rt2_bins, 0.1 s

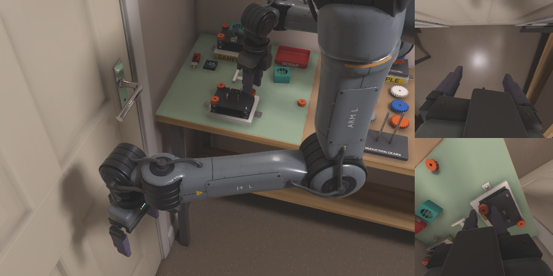R 312 -163 82, 0 0 -100, 18 98 0, 34. L 330 380 70, 0 0 -100, 0 -100 0, 94. Base. Camera -23 729 852, 33 -61 -72, -88 -47 0

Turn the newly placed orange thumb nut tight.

0 128 128 122 128 128 152 201 128 128 128 128 128 128 0 128 128 128
